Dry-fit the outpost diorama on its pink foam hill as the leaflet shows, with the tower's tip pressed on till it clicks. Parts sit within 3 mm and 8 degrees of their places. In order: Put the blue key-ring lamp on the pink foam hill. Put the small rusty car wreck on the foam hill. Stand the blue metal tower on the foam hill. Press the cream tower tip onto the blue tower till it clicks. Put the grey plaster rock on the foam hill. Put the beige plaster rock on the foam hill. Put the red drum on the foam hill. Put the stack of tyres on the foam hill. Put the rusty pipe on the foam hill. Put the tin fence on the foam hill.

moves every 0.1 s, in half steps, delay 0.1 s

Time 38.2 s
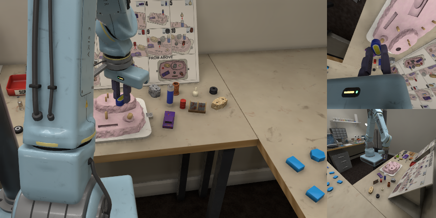C538 R475630426500600500413500550019e470519371

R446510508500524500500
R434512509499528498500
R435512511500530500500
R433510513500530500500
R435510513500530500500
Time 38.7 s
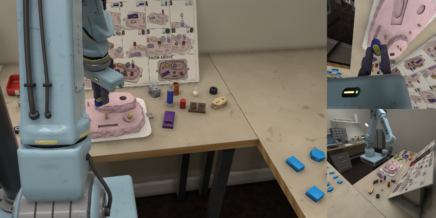C538 R461633428500600500427500568019e463520374

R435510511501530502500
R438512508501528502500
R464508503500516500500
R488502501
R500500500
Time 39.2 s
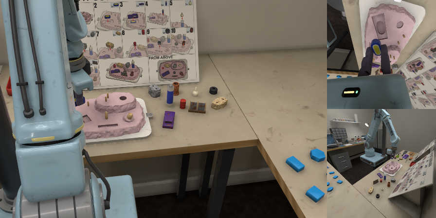C538 R447635430500600500443500583019e454523377

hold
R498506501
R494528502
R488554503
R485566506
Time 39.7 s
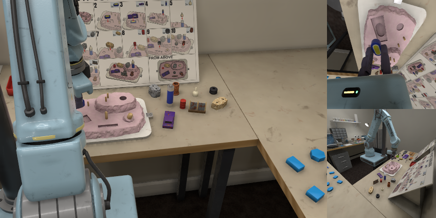C538 R446639431500600500443500582019e453524379

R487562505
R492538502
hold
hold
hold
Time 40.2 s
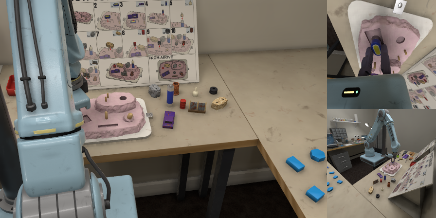C538 R444650431500600500443500582019e450530388

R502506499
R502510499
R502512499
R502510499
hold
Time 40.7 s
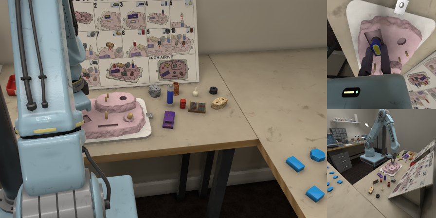C538 R444652431500600500443500582019e450531389

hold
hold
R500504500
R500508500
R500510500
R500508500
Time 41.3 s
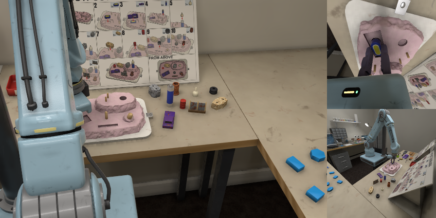C538 R444653431500600500443500582019e450532390

hold
hold
R500504500
R500506500500500500514
R500506500500500500513
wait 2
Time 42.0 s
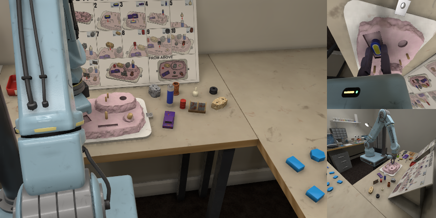C538 R444654432500600500443500582023e450532391

R499500502
hold
hold
hold
R500500500500500500503
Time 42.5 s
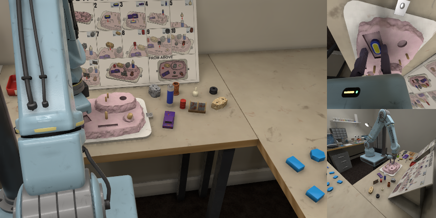C538 R444654432500600500443500582032e450532390

hold
R501490502500500500497
R499480502500500500509
R499466502
R501456502
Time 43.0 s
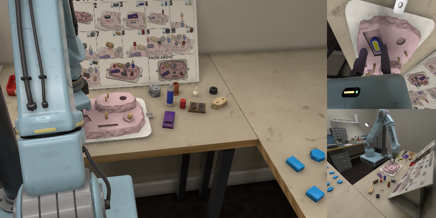C538 R444651432500600500443500582038e450531389

R502450499
R499452498
R499470498
R500490500
hold
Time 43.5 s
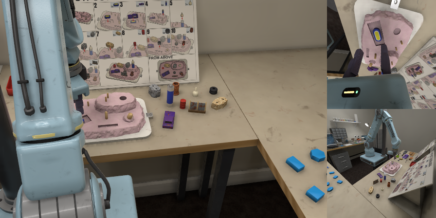C538 R444640432500600500443500582044e452525381

hold
R535498505500486500503
R569498511500472500503
R584500513500466500503
R578502515500466500495
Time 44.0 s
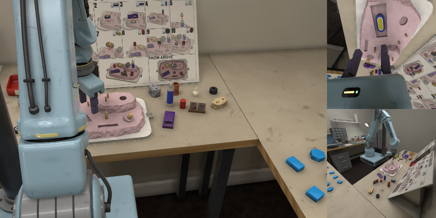C538 R454640433500600500433500574047e457525382

R578502515500466500500
R578502515500468500500
R578500513500466500500
R577500511500466500500
R578500513500468500500
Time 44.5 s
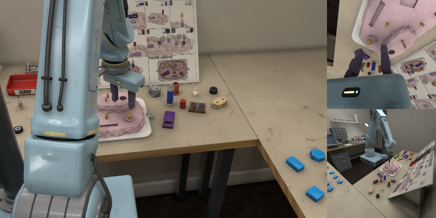C538 R475640437500600500413500549042e471527384

R580500514500468500500
R582502514500466500500
R580504512500468500500
R563514512500476500500
R542524510500484500500
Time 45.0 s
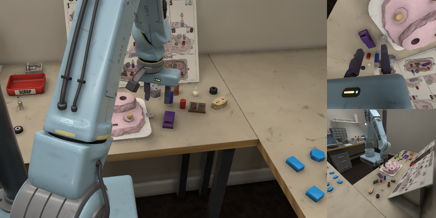C538 R496641440500600500402500521042e485530385

R534528510500488500500
R531530508500490500500
R520530507501494498500
R511530503
R504518501500500500500
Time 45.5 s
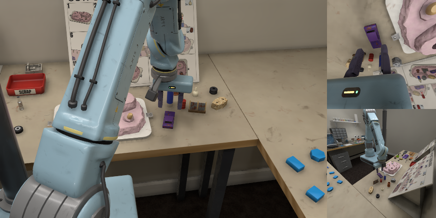C538 R504649443500600500401500511042e493535390

hold
R500500500
hold
R500502500
R502512499
R502522499
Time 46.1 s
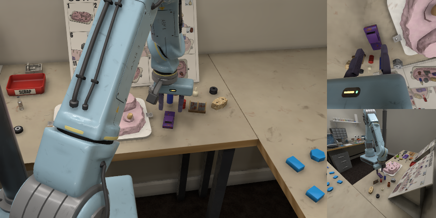C538 R504650443500600499401500512042e493537392

R502526501
R502528501
R502528501
R502524501502500499500
R502514499
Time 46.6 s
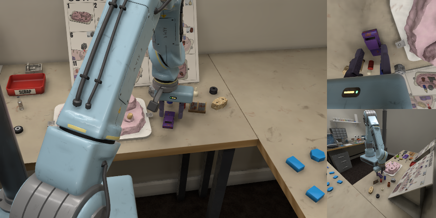C538 R505657443500600499401500512042e495541395

hold
hold
R500500500500500500483
hold
hold
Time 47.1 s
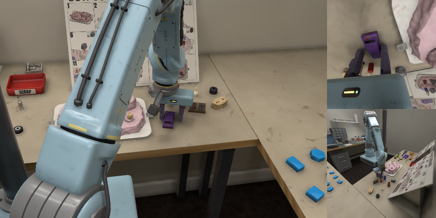C538 R505659443500600500401500512039e495542396

hold
hold
R500500500500500500494
hold
hold
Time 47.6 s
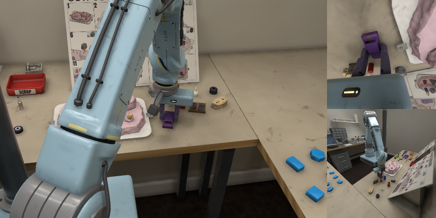C538 R505659443500600500401500512029e495542396

R499482498
R501466498
R501458496
R499460498
R495456497500488500500
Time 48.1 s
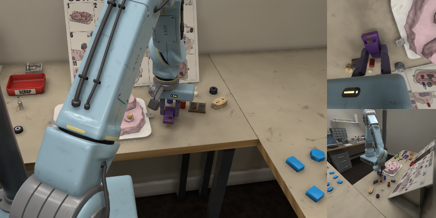C538 R505653442500600500401500512029e495538393

R490452494500478500500
R489448490498474501500
R487450489498472501500
R481470491501468502500
R473490491501466502500
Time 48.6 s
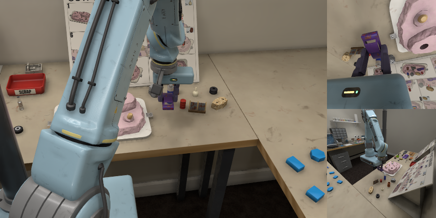C538 R503640440500600500400500493029e493531384

R469500492500466500500
R469500492500466500500
R469498492500466500500
R471496491500466500500
R469498492500464500500
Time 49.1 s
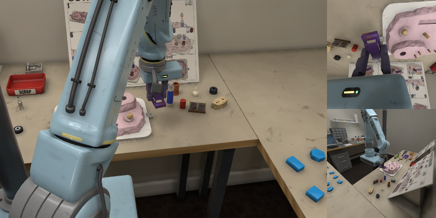C538 R495639438500600500408499462029e492529382

R471498491500466500500
R470498489500466500500
R470498489500466500500
R471498491501466502500
R469498492501466502500
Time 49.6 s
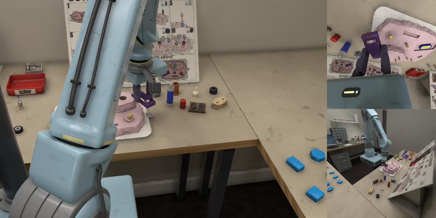C538 R487638435500600500425500434029e490527380

R469498492500466500500
R467500492500466500500
R469500492500466500500
R471498491500466500500
R471498491500466500500
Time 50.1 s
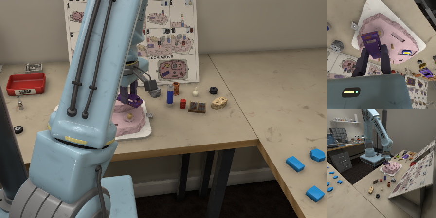C538 R478638433499600500450499413029e489527379

R469498492500466500500
R469498492500466500500
R468496490501466502500
R469498492501466502500
R469502494500468500500
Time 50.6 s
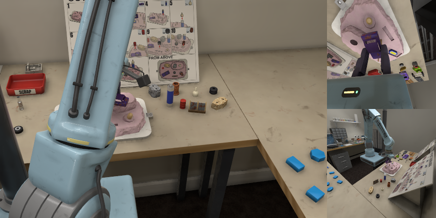C538 R470637431499600500481500402029e488526379

R467504494500468500500
R467504492500466500500e485500506
R467504494502466499500
R465502495502466499500
R467502492500466500500
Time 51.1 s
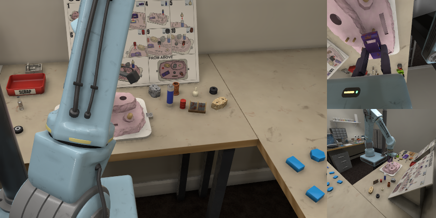C538 R461638429500600500512500401029e485526380

R469504492500466500500
R467504494500466500500
R467502494500466500500
R467502494500466500500
R470504495500470500500
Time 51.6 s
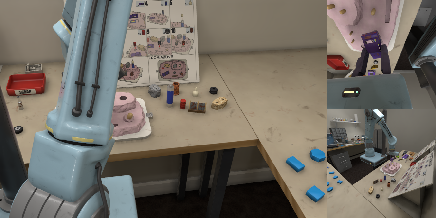C538 R452639427500600500544500410029e483527382

R481512497500482500500
R492520500
R500524500501498502500
R499524498
R499516498500500500500
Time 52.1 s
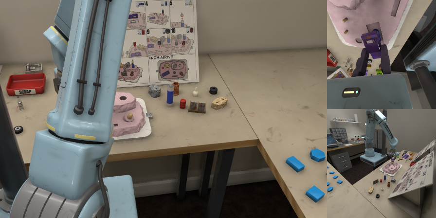C538 R448643426500600500557500418029e482529386

hold
hold
hold
R502510501
R502522501
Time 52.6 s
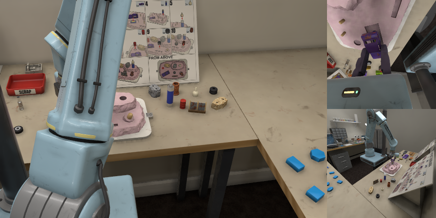C538 R448645426500600500557501418029e481530387

R500528500
R499526498498500499500
R500516500
R501506502500500500500
R500500500
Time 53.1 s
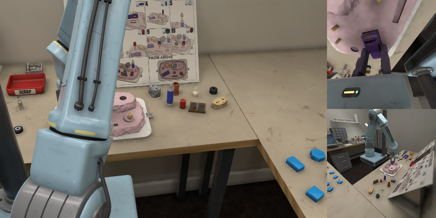C538 R448651426500600499556499417029e480533392

hold
hold
R498502501
R498506501
R498508501
R500508500
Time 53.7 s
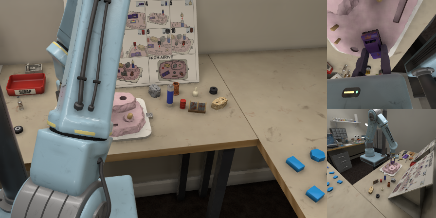C538 R448651426500600499557500418029e480534392

R502508499
R502508499
hold
hold
hold
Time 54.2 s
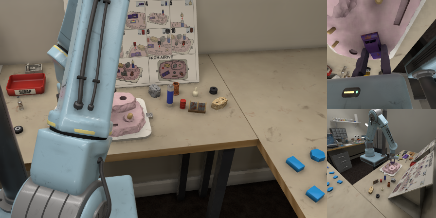C538 R448653426500600499557500418029e480535394

R500500500500500500515
R500500500500500500507
hold
hold
R500494500
R501482498
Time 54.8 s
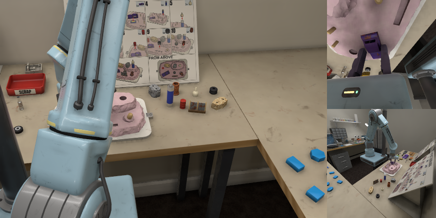C538 R448653426500600499557500418036e480535394

R503468497500504500500
R506456498500510500500
R506450500500516500500
R507448502500518500500
R504460501500512500500
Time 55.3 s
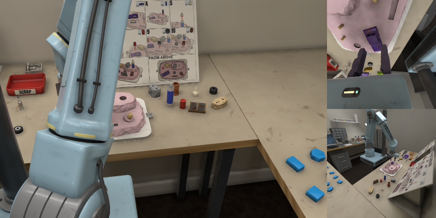C538 R449644426500600500551500414036e482530387

R500482500500506500500
hold
hold
hold
R520496511500514500496
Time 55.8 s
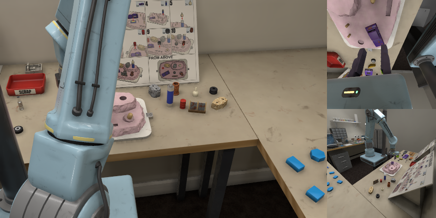C538 R449639426500600500545500411036e482527383

R539492521500530500500
R548490525500536500500
R546492525500536500500
R546494527500536500500
R548494525500536500500
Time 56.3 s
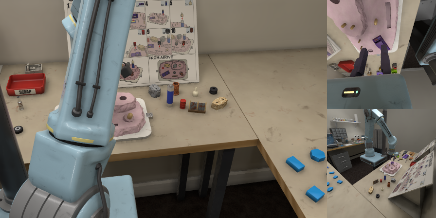C538 R458637431500600500523500403032e485527382

R548492525500536500500
R546490525500536500500
R548490525500536500500
R547490523499536498500
R545492523499536498500
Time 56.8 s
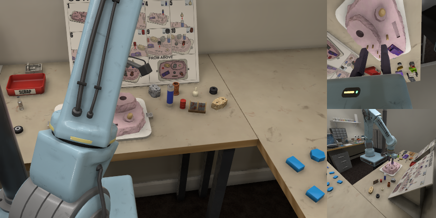C538 R471635438499600500488500401032e489528381

R546494525500536500500
R546496527502534499500
R544498528500534500500
R543500528500534500500
R546502527500536500500
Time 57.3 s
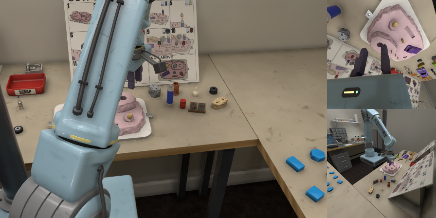C538 R484633445500600500456500410032e492530383

R546502525500536500500
R544502528500534500500
R546502527499534498500
R547502529499536498500
R547502529500534500500
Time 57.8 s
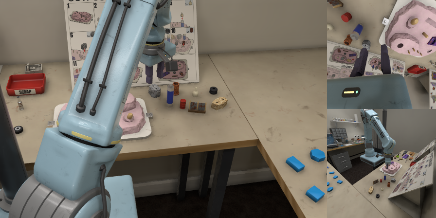C538 R496634452500600500429500429032e496534387

R544504526500532500500
R531508517502522499500
R518512512502510499500
R510514508500506500500
R510512508
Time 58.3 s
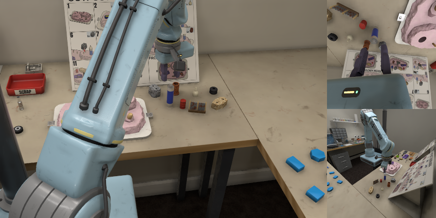C538 R506636458500600500415500448032e499538391

R505506505
hold
R500502500
hold
hold
R500510500
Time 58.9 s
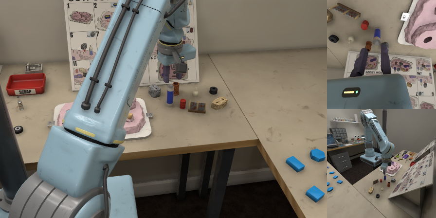C538 R507637459500600500414500449032e499540392

R501520502
R501526504500502500500
R501524504
R501524502
R500528500
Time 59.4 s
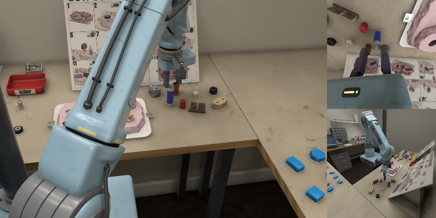C538 R507643459500600500413500450032e500542394

R500530500
R500526500
R499516502
hold
hold
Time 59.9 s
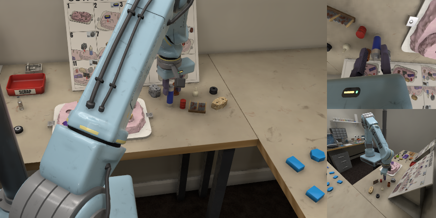C538 R507649460500600500413500450032e501546397

R500498500500500500482
hold
hold
hold
hold
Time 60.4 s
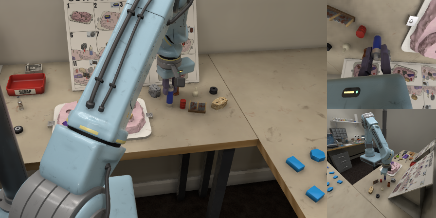C538 R507649460500600500413500450019e501546397

R500500500500500500494
hold
hold
R500486500
R499470498
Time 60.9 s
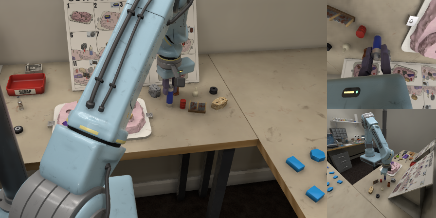C538 R507649460500600500413500450019e501546397

R499464498
R499464498
R495458497
R489452497
R487450497
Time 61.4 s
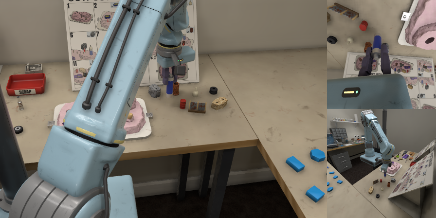C538 R506638459500600500413500450019e499541393

R484454496
R466470490500502500500
R446488485500504500500
R436498484500504500500
R438500483500504500500
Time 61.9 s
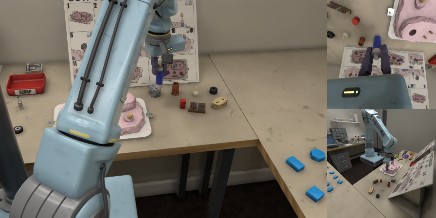C538 R497630457500600500412500452019e494535389

R438500483500504500500
R438500483500506500500
R436498484500506500500
R438498485500504500500
R454504489500502500500
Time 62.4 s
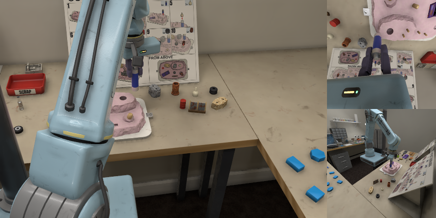C538 R480630452500600500410500456019e485531387

R474512494
R484516496
R484514496
R489508499
hold
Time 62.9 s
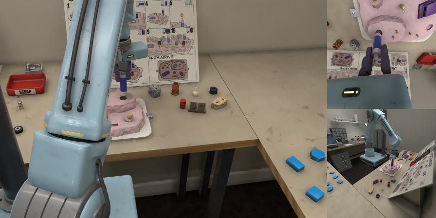C538 R473633451500600500410500457019e482530388

R500500500
hold
hold
R500504500
R501510498500502500500
R501512498
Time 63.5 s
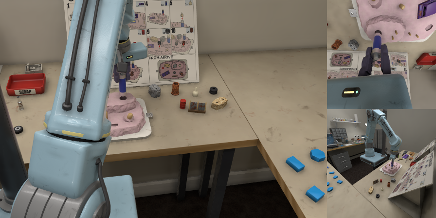C538 R473633451500600500410500457019e482530388

R499510498
R499506498
hold
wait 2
R501502502
R501506502
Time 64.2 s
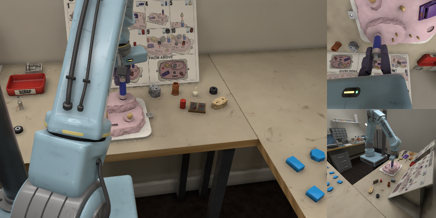C538 R473635450500600500410500457019e482531389

R500508500
R499506498
R500506500
R500506500
R500506500
